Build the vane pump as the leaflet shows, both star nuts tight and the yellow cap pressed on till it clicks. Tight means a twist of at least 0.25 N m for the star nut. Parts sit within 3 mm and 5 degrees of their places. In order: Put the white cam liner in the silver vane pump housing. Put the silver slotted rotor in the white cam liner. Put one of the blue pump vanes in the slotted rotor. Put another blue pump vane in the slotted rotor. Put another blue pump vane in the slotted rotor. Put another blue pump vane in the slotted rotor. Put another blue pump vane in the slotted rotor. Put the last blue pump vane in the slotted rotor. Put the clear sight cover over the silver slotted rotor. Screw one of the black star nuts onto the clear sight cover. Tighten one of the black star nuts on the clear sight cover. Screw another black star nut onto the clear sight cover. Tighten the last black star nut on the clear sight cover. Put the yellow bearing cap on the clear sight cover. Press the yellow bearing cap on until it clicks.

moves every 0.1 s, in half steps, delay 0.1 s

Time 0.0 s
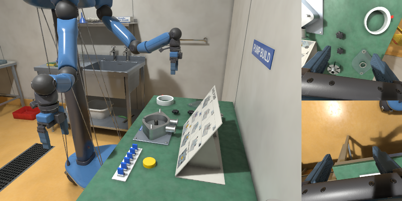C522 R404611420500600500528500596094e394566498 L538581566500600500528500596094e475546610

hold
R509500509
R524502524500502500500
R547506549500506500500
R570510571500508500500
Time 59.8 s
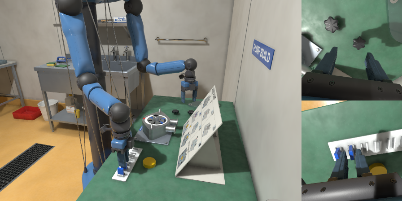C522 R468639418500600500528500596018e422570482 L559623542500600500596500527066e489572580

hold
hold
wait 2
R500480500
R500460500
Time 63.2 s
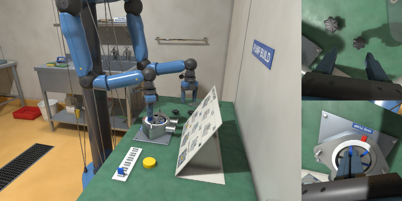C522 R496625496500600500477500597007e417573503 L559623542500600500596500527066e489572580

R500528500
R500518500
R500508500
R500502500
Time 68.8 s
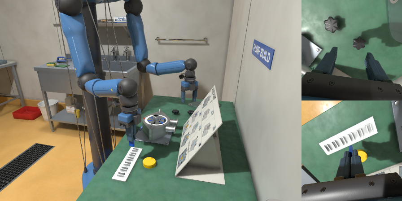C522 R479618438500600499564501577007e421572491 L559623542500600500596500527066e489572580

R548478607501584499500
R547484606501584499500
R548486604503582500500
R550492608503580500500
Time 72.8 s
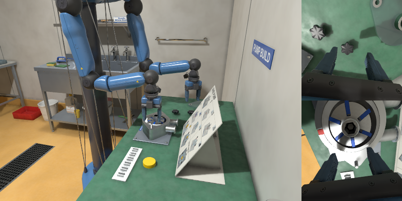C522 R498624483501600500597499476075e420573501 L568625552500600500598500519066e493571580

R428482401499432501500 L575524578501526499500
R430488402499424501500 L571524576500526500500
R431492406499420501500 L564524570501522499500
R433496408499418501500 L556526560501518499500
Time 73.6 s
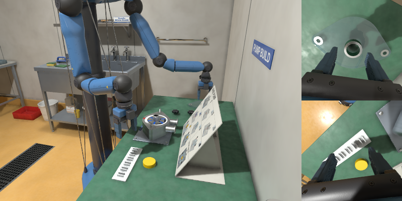C522 R468619441501600501566499576075e413573497 L594636580500600500599500489066e516564585

R443512414497448500500
R459514441499466501500
R477514465499482501500 L500500500
R491508486 L501500501
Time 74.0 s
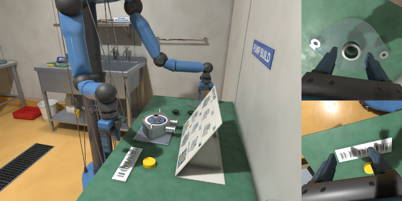C522 R456622424501600501531499595075e415572491 L595637580500600500599500489066e516564585

hold
hold
hold
L497514497
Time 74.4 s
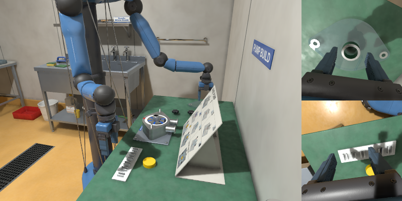C522 R455623422500600500528500596075e415572490 L595637580500600500599500489066e516564585

L497528494
L498532496
L500528500500500500460
L500518500500500500460
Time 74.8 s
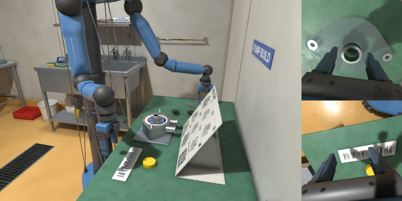C522 R455623422500600500528500596075e415572490 L595643580500600500599500489066e518563585

L500508500500500500460
hold
L500498500500500500460
L500498500499500499490
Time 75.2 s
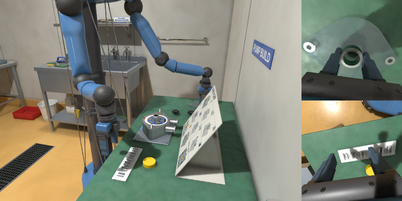C522 R455623422500600500528500596075e415572490 L595645580500600500599500489048e518562585

L500498500499500499490
L500498500500500500490
hold
hold
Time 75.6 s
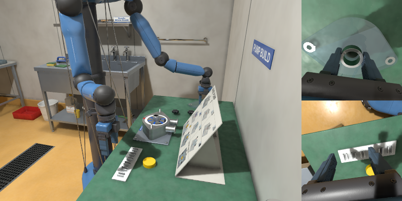C522 R455623422500600500529500596075e415572490 L595645580500600500599500489048e518562585

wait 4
L500496500
hold
hold
L499484499
L491472495
L475464480
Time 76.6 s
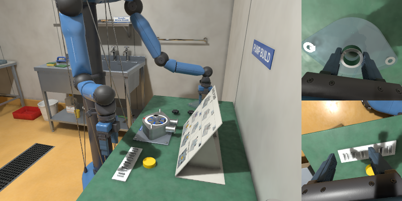C522 R455623422500600500529500596075e415572490 L595643579500600500599500489048e518563585

L455460461500498500500
L435456440500486500500
L418454427500474500500
L409456419500466500500
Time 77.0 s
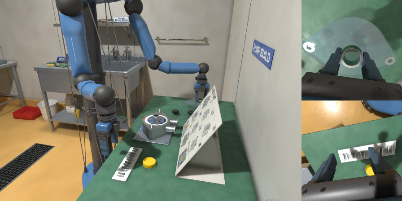C522 R455623422500600500529500596075e415572490 L583634569501600500600499496048e507568583

L409458416499460501500
L409462416499454501500
L410464414499450501500
L409468413499448501500
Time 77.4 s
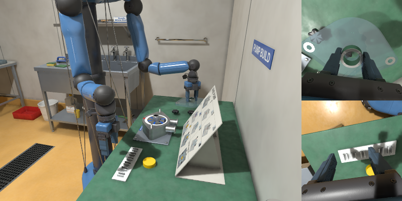C522 R455623422500600500529500596075e415572490 L563625551501600500596499528048e491572581

L407470412499446501500
L406472413499446501500
L406474413499446501500
L406476413499448501500
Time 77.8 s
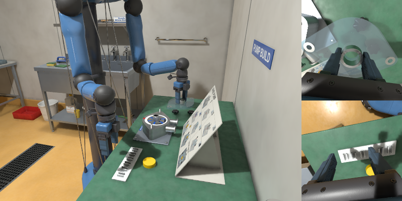C522 R455623422500600500528500596075e415572490 L543619531501600500576500565048e482573582

L406480413500450500500
L405484412500452500500
L405488412499456501500
L409496419499462501500
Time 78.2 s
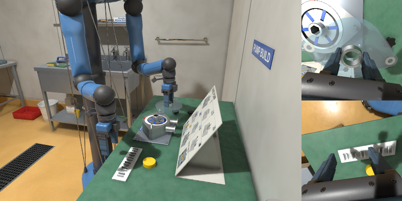C522 R455623422500600500529500596075e415572490 L519615510501600500543499590048e480573578

L418504430499470501500
L441510451499482501500
L468514470499490501500
L485510486
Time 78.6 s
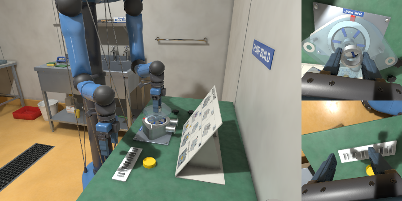C522 R455623422500600500528500596075e415572490 L506617499500600500529500596048e480572574

hold
hold
hold
hold
hold
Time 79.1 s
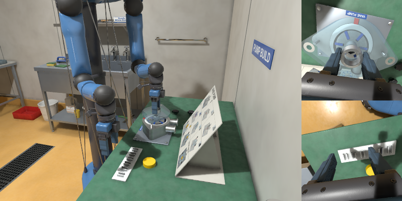C522 R455623422500600500528500596075e415572490 L505618498500600500528500596048e480572573

hold
L500498500
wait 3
L499502499
L499508499
L499508501
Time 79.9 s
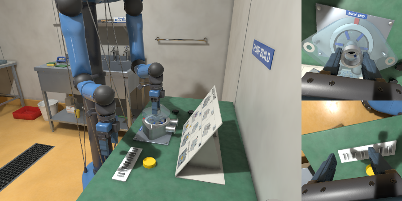C522 R455623422500600500529500596075e415572490 L505619498500600500528500596048e480572573

L499508501
L500514500
L500520500
L499522501
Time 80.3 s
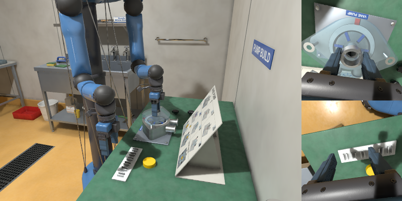C522 R455623422500600500529500596075e415572490 L505622498500600500528500596048e480572573

L499520501
L500512500
L500506500
hold
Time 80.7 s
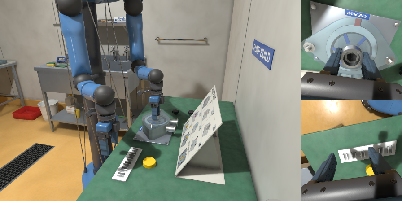C522 R455623422500600500529500596075e415572490 L505627498500600500528500596048e480572574

hold
L500500500499500499514
hold
hold
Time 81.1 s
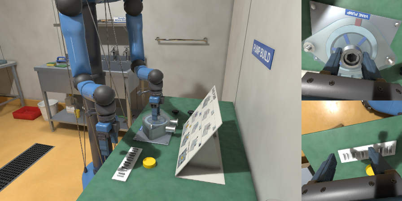C522 R455623422500600500529500596075e415572490 L505627498500600500528500596048e480572574

hold
hold
hold
L500490500
L499474501
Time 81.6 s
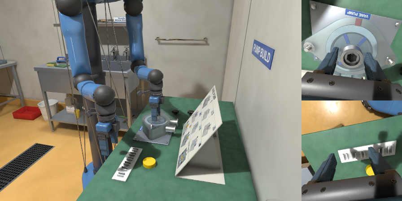C522 R455623422500600500529500596075e415572490 L505627498500600499528500596062e479573574

L506466505500500500494
L516468512
L537478531501498501500
L564488554
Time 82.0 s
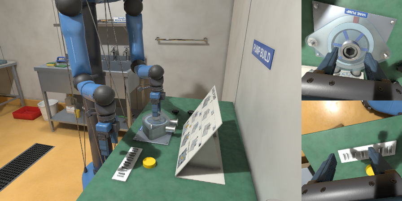C522 R455623422500600500529500596075e415572490 L507621499500600499528501596062e480573574

L588500567500496500500
L598510577501496499500
L602520581501494499500
L604526579501492499500
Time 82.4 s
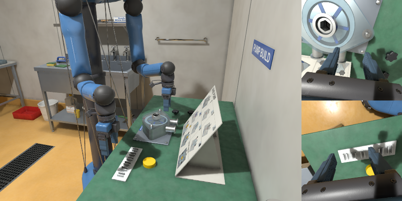C522 R455623422500600500528500596075e415572490 L527621516500600500525501597056e481573580

L604532579501492499500
L602536578500494497500
L598540577501494499500
L593542573501494499500
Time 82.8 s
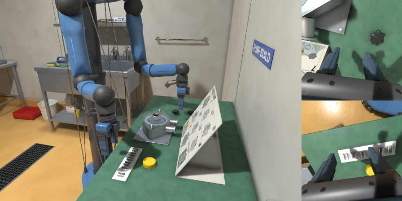C522 R455623422500600500529500596075e415572490 L547627531500600499520501598056e484573580

L576540559
L550536541
L526524519
L509510505
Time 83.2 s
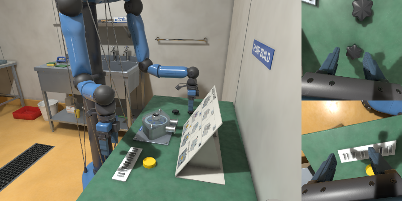C522 R455623422500600500529500596075e415572490 L564636544500600499518501598056e492572579

L501500501
hold
hold
L499514499500496500500
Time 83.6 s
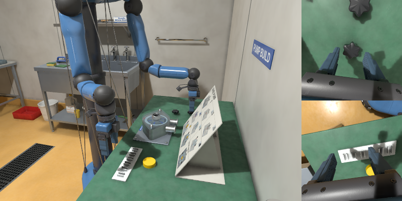C522 R455623422500600500529500596075e415572490 L565637545500600500518500598056e493572579

L499528499500494500500
L499532499500496500500
L499528499500498500460
L500516500500500500460
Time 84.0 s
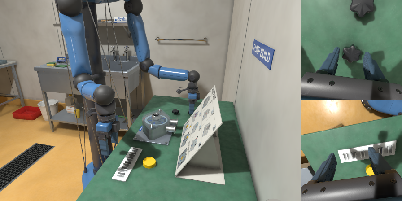C522 R455623422500600500528500596075e415572490 L564643544500600500515500599056e493571579

L500506500500500500460
hold
L500500500500500500460
L500500500500500500490
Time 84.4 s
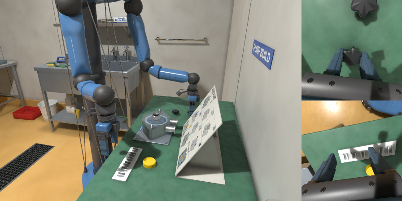C522 R455623422500600500529500596075e415572490 L564645544500600500515500599039e494571578

L500500500500500500490
L500500500500500500490
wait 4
L497488500500498500500
L491474498500492500500
L475464488500476500500
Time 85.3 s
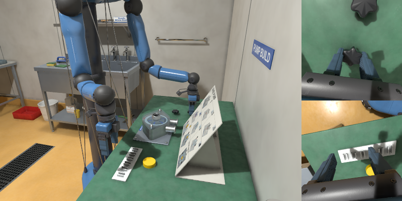C522 R455623422500600500529500596075e415572490 L564644544500600500514500599039e493571579

L454458479500458500500
L434454471500436500500
L422452466500416500500
L422456466499406501500
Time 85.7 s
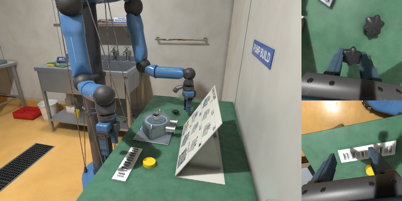C522 R455623422500600500529500596075e415572490 L555635540501600500482500598039e486573581

L427462467499404501500
L428466466499404501500
L427468467499404501500
L424470468499406501500
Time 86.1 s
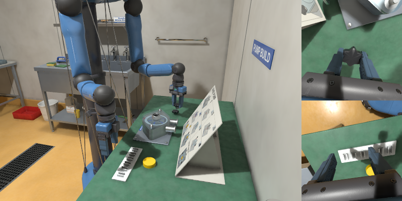C522 R455623422500600500529500596075e415572490 L538626532501600500421501562039e478574585

L421470465500410500500
L421474465500418500500
L425478466499432501500
L445492474499454501500
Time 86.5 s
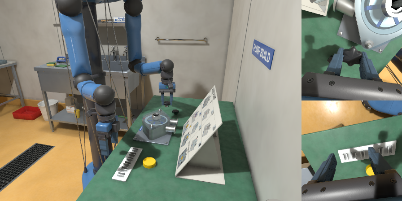C522 R455623422500600500529500596075e415572490 L519619524501600500400501492039e474574589

L468504484499474501500
L486506492
hold
L500498500500500500500
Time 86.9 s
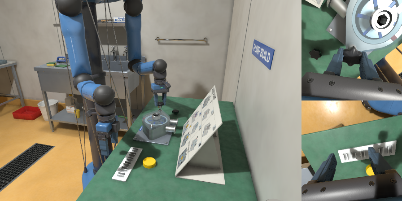C522 R455623422500600500528500596075e415572490 L512619521500600500403500475039e473574590

hold
L500500500
L500504500
L500508500
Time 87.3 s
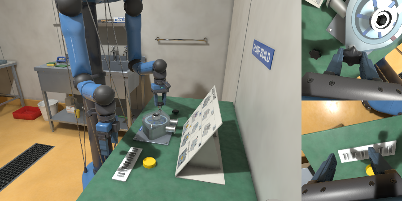C522 R455623422500600500528500596075e415572490 L512619521500600500403500475039e473574590

L500510500
L500510500
L500510500
L500508500
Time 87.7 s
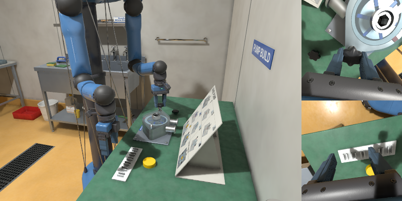C522 R455623422500600500529500596075e415572490 L512621521500600500403500475039e473574590

L500506500
L500504500
hold
L499502499
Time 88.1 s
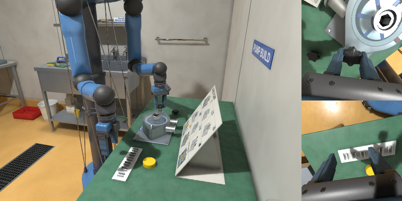C522 R455623422500600500528500596075e415572490 L512623521500600500403500475039e473574590

hold
hold
L499502499500548500500
L499502499500596500500
L499502499500614500500
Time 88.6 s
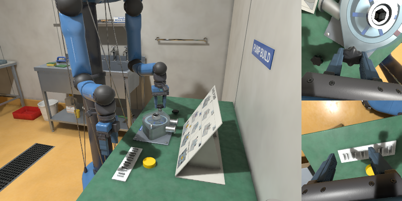C522 R455623422500600500528500596075e415572490 L512623521500600500400500500039e473574590

L499502499500616500500
L499502499500616500500
L499502499500616500500
L499502499500616500500
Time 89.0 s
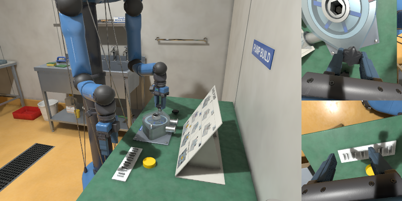C522 R455623422500600500528500596075e415572490 L512623521500600500436500577039e473574590

L499502499500616500500
L499502499500616500500
L499502499500616500500
L499502499500616500500
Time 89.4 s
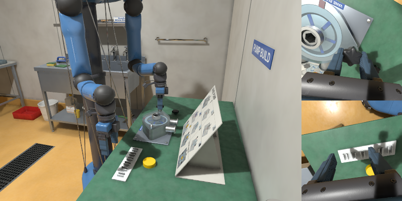C522 R455623422500600500529500596075e415572490 L512623521500600500529500596039e473574590

L499502499500616500500
L499502499500616500500
L499502499500614500500
L499502499499616499500
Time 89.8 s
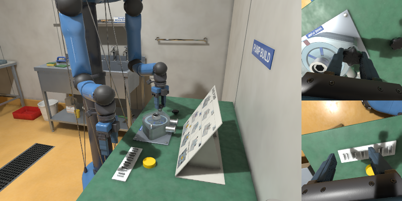C522 R455623422500600500529500596075e415572490 L512623521500600500587500549039e473574590

L499502499499616499500
L499502499499616499500
L499502499499616499500
L499502499499616499500
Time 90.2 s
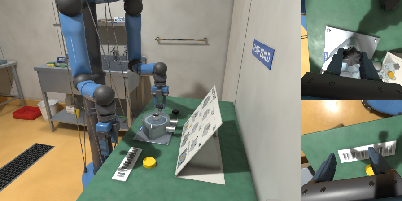C522 R455623422500600500529500596075e415572490 L512623521500600500593500464039e473574590

L500502500499616499500
L500502500499616499500
L500502500500614500500
L499502499500614500500
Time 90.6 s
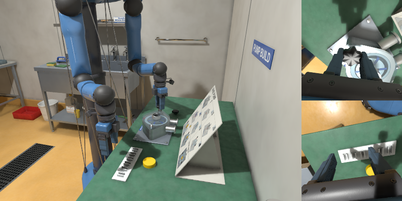C522 R455623422500600500529500596075e415572490 L512623521500600500521500402039e473574590

L499502499499616499500
L499502499500616500500
L499502499500608500515
L499502499500572500500
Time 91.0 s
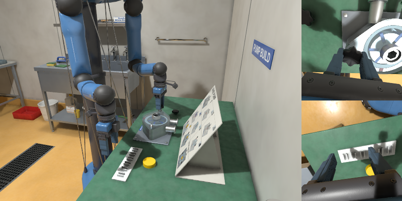C522 R455623422500600500528500596075e415572490 L512623521500600500448500415039e473574590

L499502499500532500500
L500500500500512500500
hold
hold
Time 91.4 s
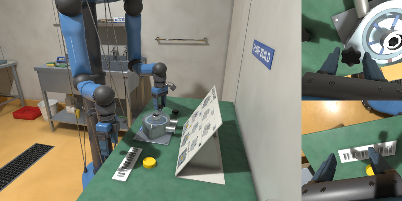C522 R455623422500600500529500596075e415572490 L512623521500600500428500430054e473574590

hold
hold
hold
L500500500500452500500
L500500500500404500500
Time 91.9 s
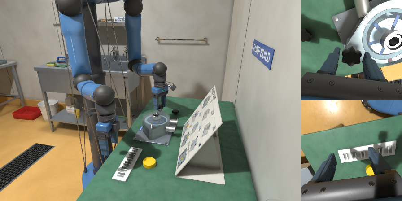C522 R455623422500600500529500596075e415572490 L512623521500600500432500426054e473574590

L500500500500388500500
L500500500499388499500
L500500500499388499500
L500498500500388500500
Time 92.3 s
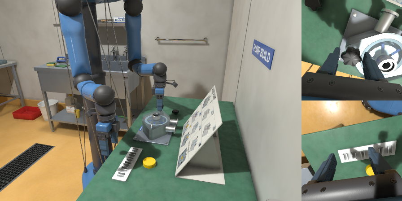C522 R455623422500600500529500596075e415572490 L512623521500600500500500400054e473574590

L500498500499388501500
L500500500500388500500
L500500500500388500500
L500500500500388500500
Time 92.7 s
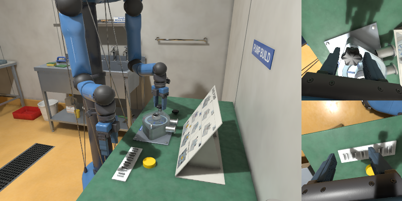C522 R455623422500600500529500596075e415572490 L512623521500600500576500435054e473574590

L500500500500388500500
L500500500500386500500
L500500500500386500500
L500500500499388501500
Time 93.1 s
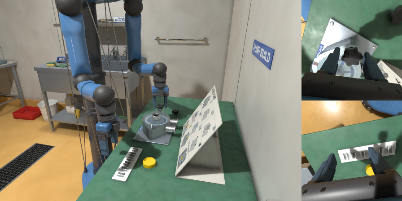C522 R455623422500600500529500596075e415572490 L512623521500600500599500516054e473574590

L500498500499388501500
L499498501500388500500
L499500501500388500500
L500500500500388500500
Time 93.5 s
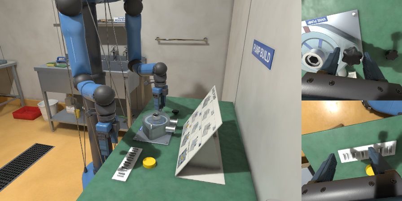C522 R455623422500600500529500596075e415572490 L512623521500600500552500585054e473574590

L500500500500388500500
L500500500500388500500
L500500500500388500500
L500498500500388500500
